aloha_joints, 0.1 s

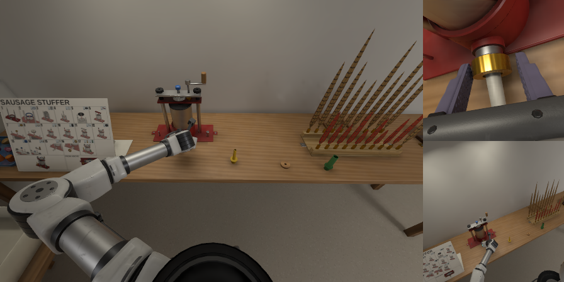R joints -69 88 105 113 145 59 -58, 828 146 39, 71 20 -68, 1 -96 -27, 52. Torso joints 594. Base. Camera 251 1 609, 71 1 -70, 1 -100 0
[-1.213, 1.544, 1.832, 1.979, 2.539, 1.038, -1.006, 0.48, 0.594, 0.000, 0.000, 0.000]

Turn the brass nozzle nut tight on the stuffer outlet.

[-1.337, 1.482, 1.768, 1.908, 2.210, 0.735, -0.894, 0.48, 0.594, 0.000, 0.000, 0.000]
